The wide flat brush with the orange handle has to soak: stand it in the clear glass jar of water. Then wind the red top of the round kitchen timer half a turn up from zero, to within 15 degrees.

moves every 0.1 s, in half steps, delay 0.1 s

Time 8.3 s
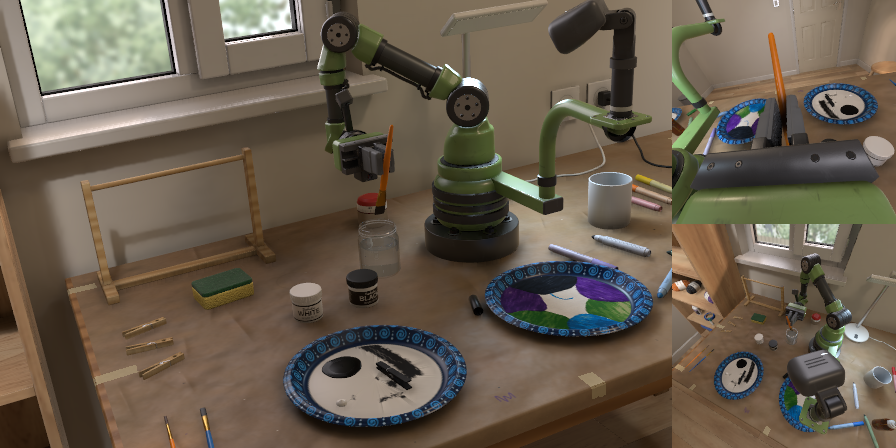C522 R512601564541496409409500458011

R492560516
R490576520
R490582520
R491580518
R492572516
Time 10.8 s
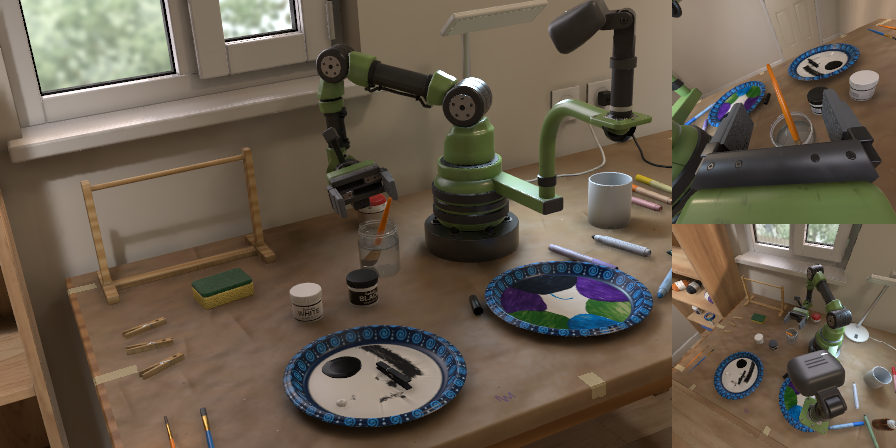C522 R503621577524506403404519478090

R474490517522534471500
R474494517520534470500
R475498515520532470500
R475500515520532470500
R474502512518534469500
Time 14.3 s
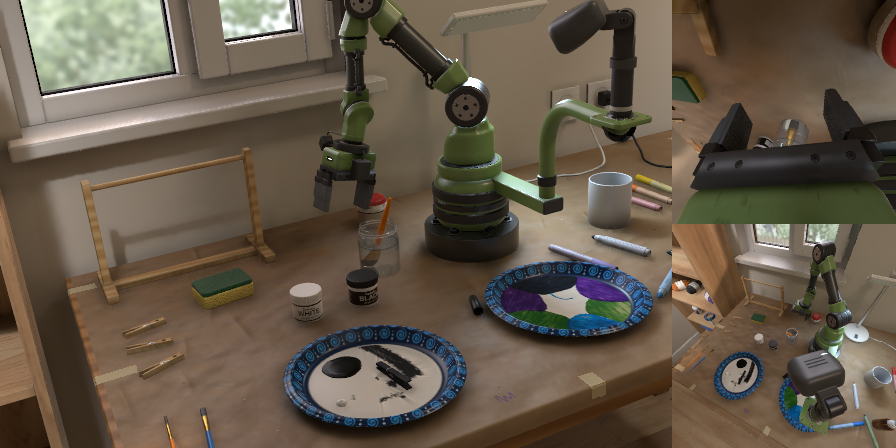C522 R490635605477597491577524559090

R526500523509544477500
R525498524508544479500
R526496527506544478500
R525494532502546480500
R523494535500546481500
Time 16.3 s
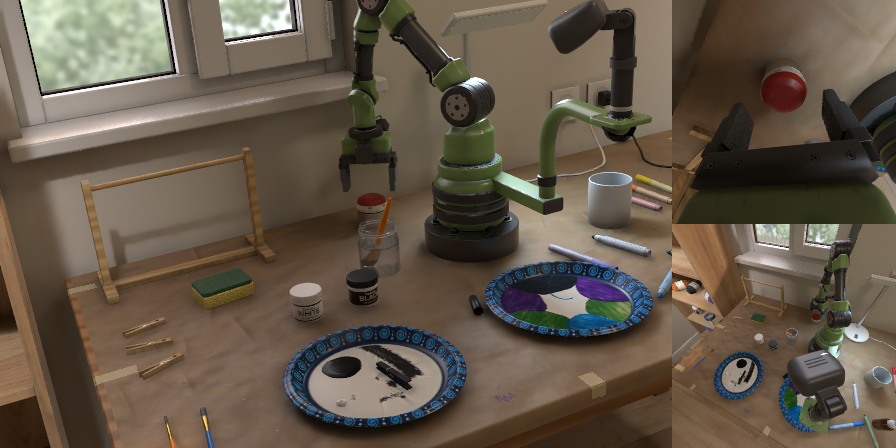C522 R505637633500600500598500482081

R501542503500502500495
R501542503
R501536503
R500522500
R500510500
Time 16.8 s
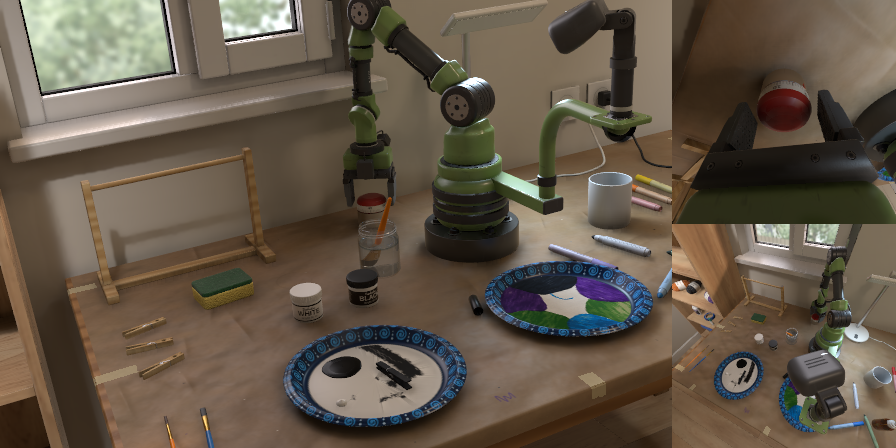C522 R505645633500600500598500481076

hold
hold
hold
R500500500500500500481
hold
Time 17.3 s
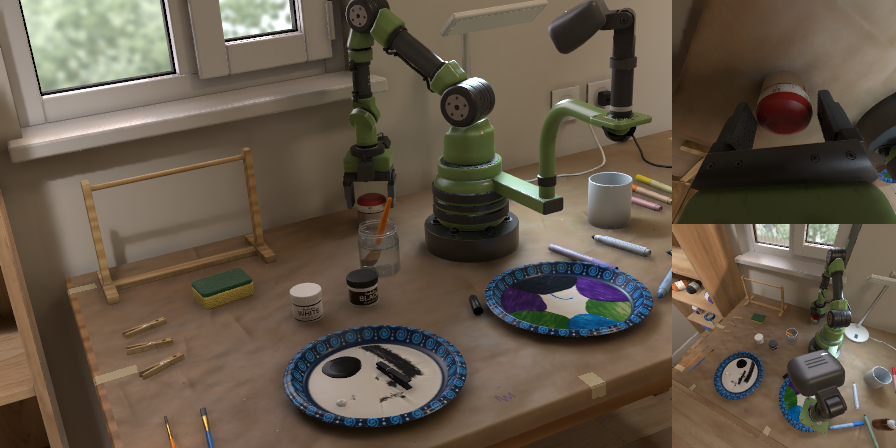C522 R505646633500600500598500481076

hold
hold
hold
hold
R500504500
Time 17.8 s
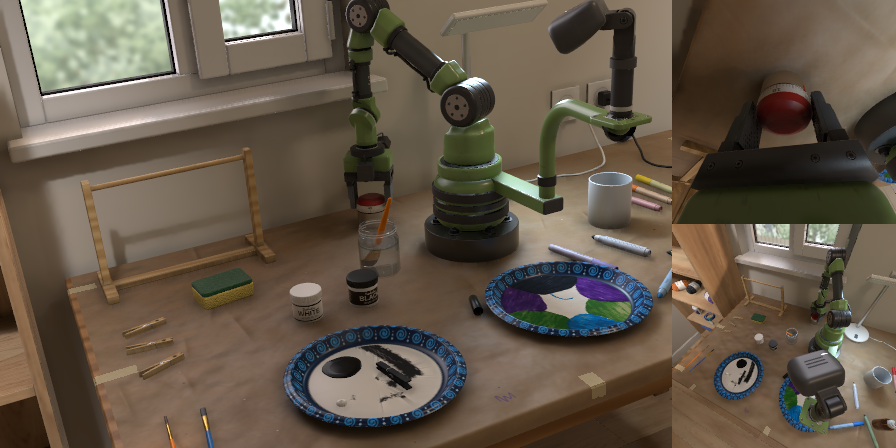C522 R505646633500600500598500481061

R500506500
R500508500500508500500
R500510500500518500500
R500512500500536500500
R500512500500554500500
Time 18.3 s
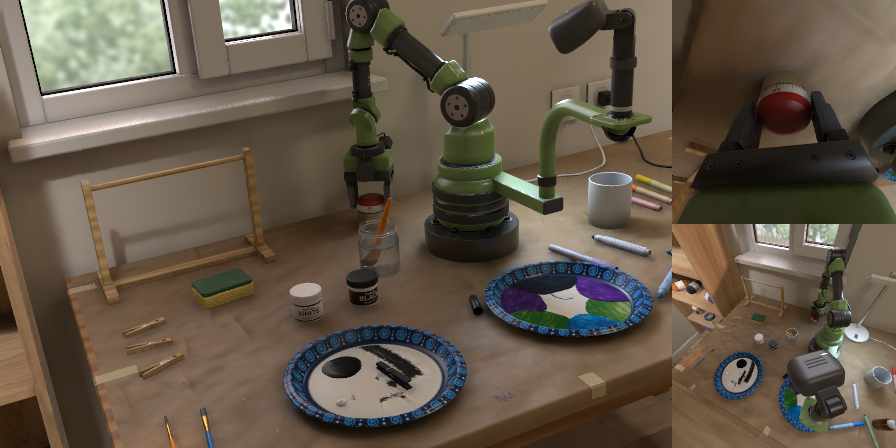C522 R505646633500600500597500475061

R500512500500580500500
R500512500500602500500
R500512500500616500500
R500512500500622500500
R500512500498624499500
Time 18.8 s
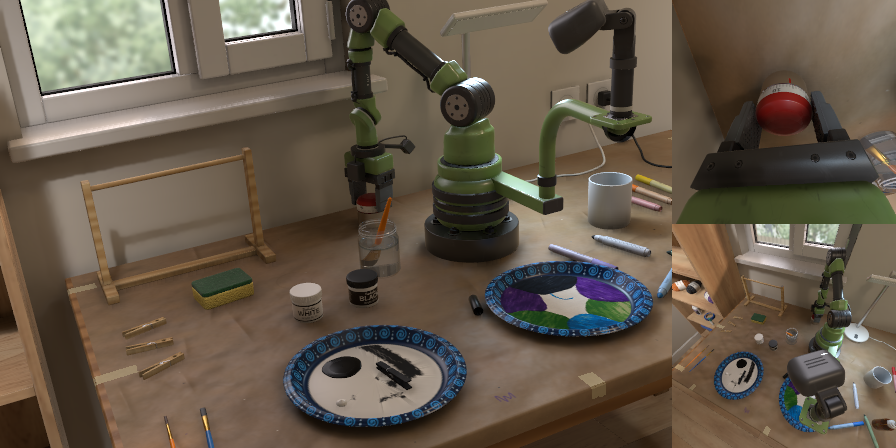C522 R505646633499600500563501422062

R500512500498624499500
R500510500498626499500
R500510500498626499500
R500510500498626499500
R500510500498624499500
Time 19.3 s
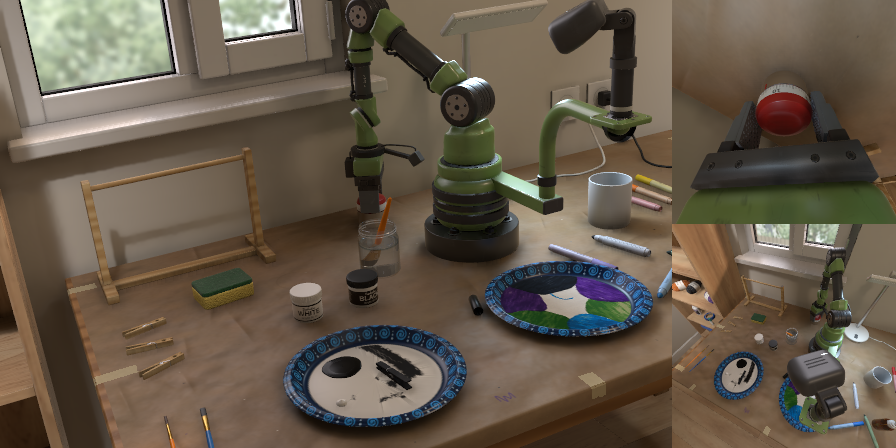C522 R505646633500600501479500402061

R500510500498624499500
R500510500498626499500
R500510500498626499500
R500510500500624500500
R500510500500618500500
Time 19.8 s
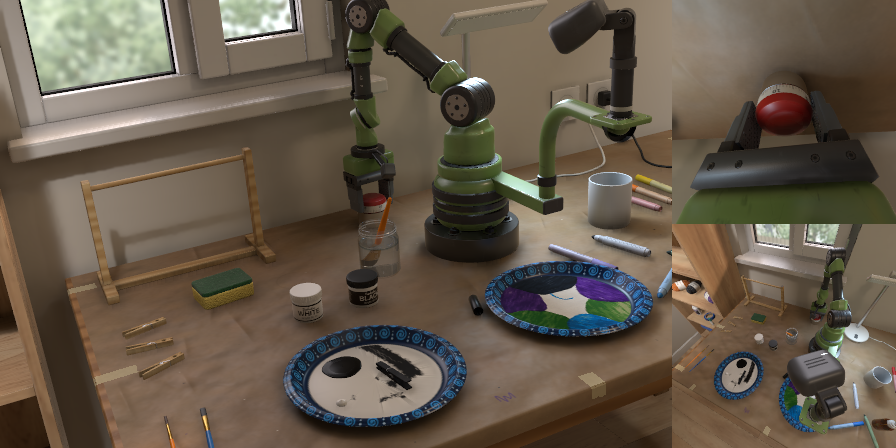C522 R505646633500600500410500456061

R500510500500606500500
R500508500500586500500
R500504500500564500500
R500504500500538500500
hold
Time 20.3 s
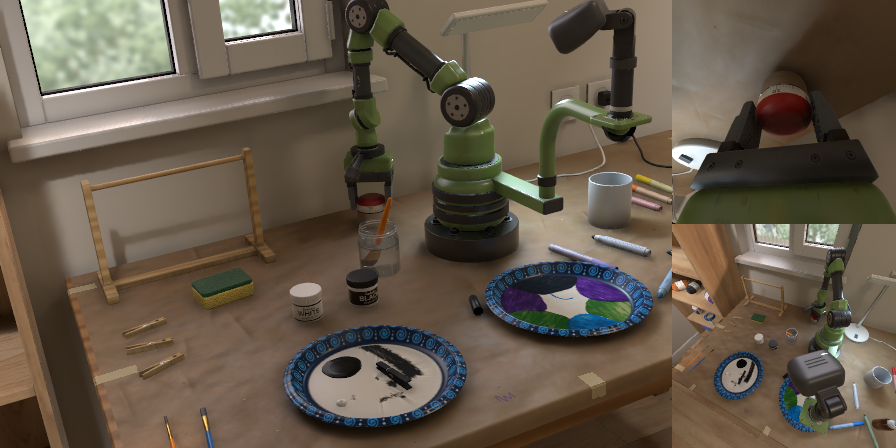C522 R505646633500600500402500519061

hold
hold
hold
R500504500498502499527
hold
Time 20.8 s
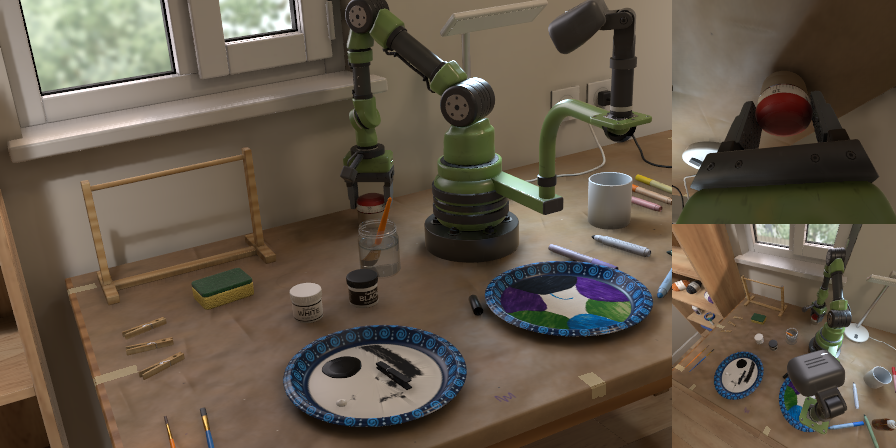C522 R505646633500600500403500523063

R500502500500500500500
hold
R500494500502494501500
R500484500501486503500
R500474500501478505500
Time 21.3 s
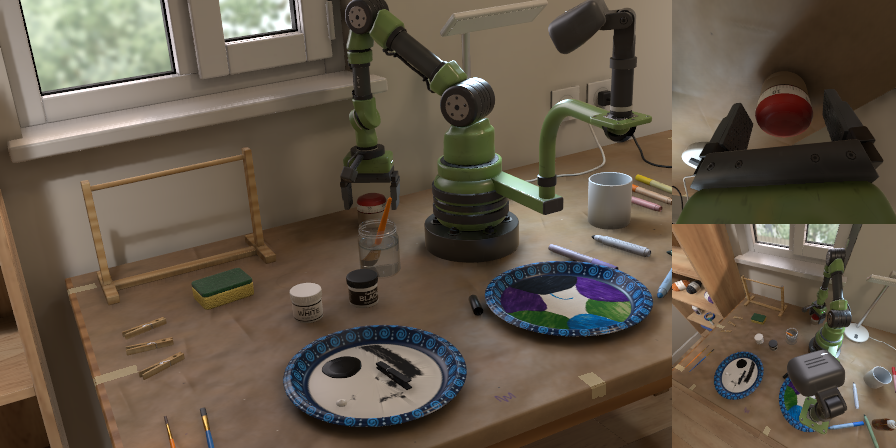C522 R505646633500600500402500522088

R500470500500474507500
R500470500499472506500
R501468498498468503500
R502466497498464499500
R504466498499462495500
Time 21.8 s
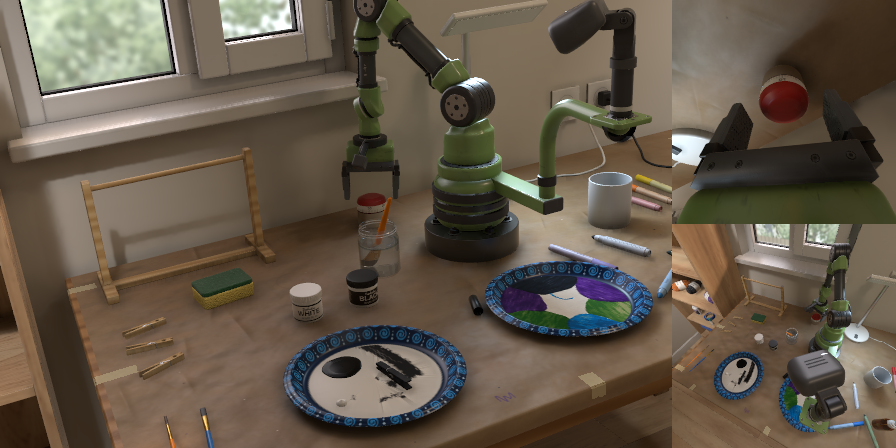C522 R505640633495600500400495502088

R508466498499458490500
R510466499501454487500
R514466499504448486500
R516466500505446491500
R515472498505450496500
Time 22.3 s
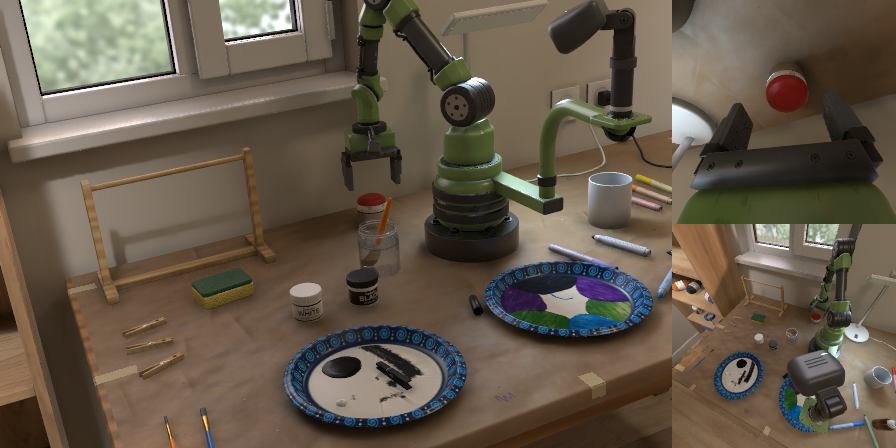C522 R506633632499600499404499472088

R515478495501452498500
R513480494500454500500
R513482494500454500500
R514482492500454500500
R516484493500452500500
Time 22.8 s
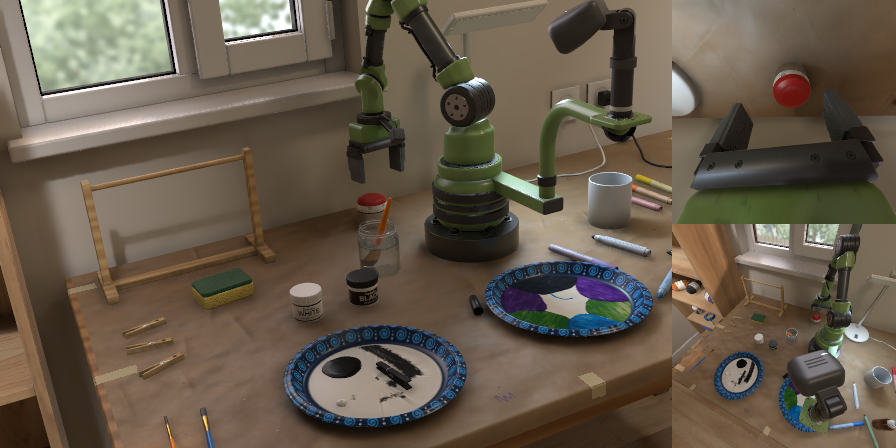C522 R509629631500600500419500441088

R517486491500452500500
R516486493500454500500
R514488492500454500500
R514488492500456500500
R513490494500460500500
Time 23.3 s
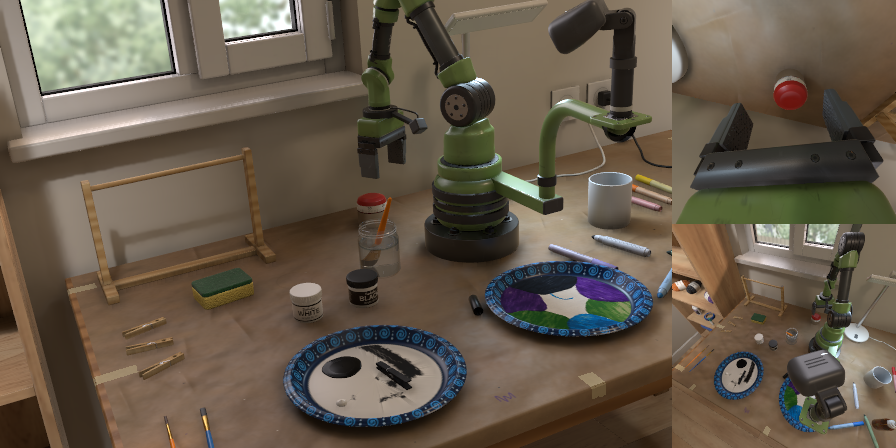C522 R513626630500600500444500417088

R510494494500468500500
R505496499500480500500
hold
hold
R500500500
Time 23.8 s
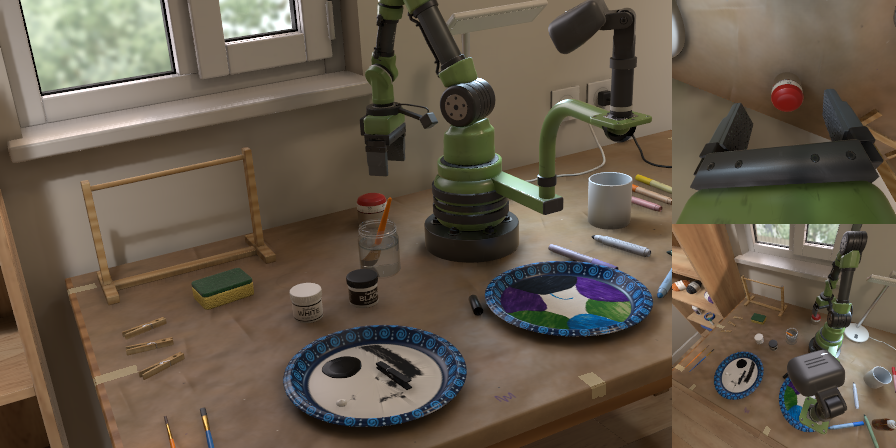C522 R514624629499600500460500408088

hold
hold
hold
hold
hold
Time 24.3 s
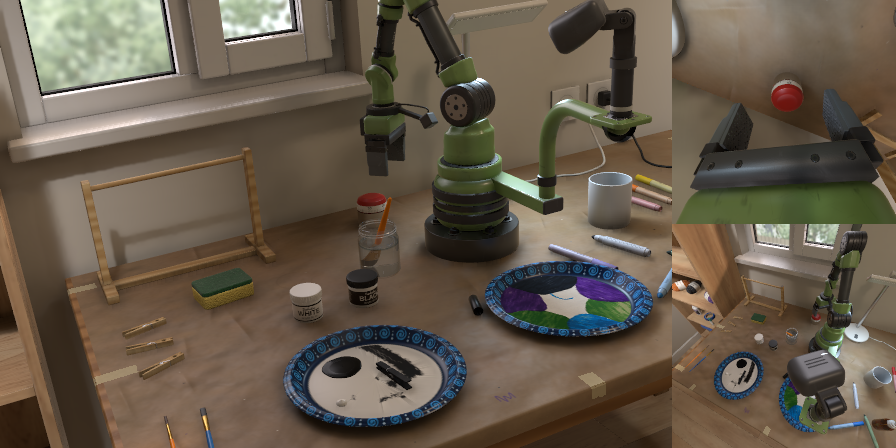C522 R514624629499600500460500408088

hold
hold
hold
hold
hold
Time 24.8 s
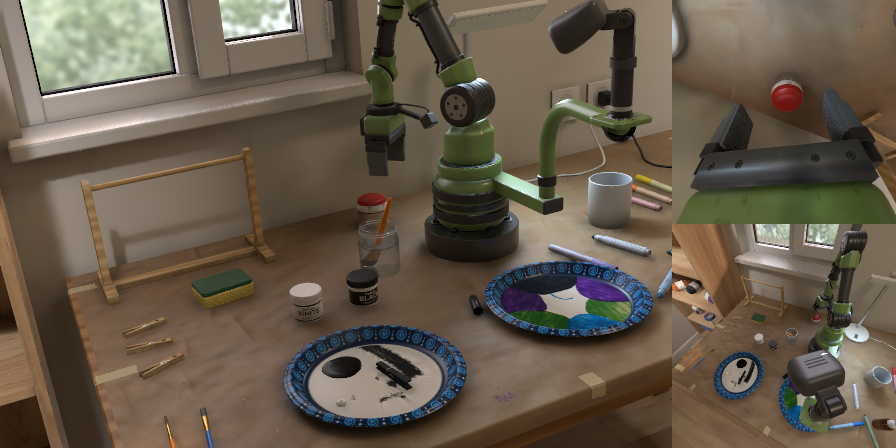C522 R514624629500600500460500408088

hold
hold
hold
hold
hold
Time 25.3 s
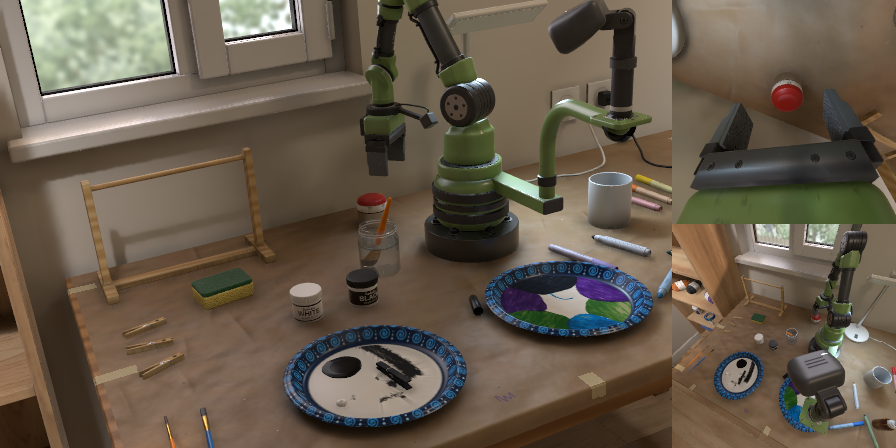C522 R514624629500600500460500408088

done
